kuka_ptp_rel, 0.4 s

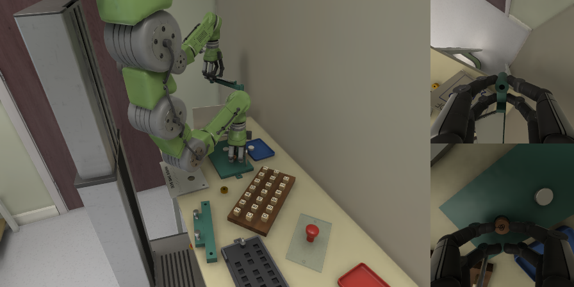R joints -43 1 12 88 136 126 115, 363 62 825, 0 0 -100, 45 90 0, 19, tips 18 -17 130, 18 18 131, -18 9 127, -18 -9 127. L joints 44 -18 84 45 122 145 -68, 377 490 1008, 0 0 -100, 83 56 0, 11, tips 19 13 145, 18 -14 145, -18 -14 145, -18 13 146. Torso joints 792. Base. Camera 86 -784 1514, 18 81 -57, 97 -24 -4

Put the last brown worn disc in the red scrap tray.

R: PTP_REL {A1 0.28, A2 -3.47, A3 10.80, A4 3.28, A5 -13.85, A6 19.59, A7 -14.42}
R: GRIP(4.0)
L: PTP_REL {A1 -0.01, A2 0.07, A3 -0.05, A4 -0.04, A5 0.01, A6 -0.01, A7 0.01}
L: GRIP(0.0)
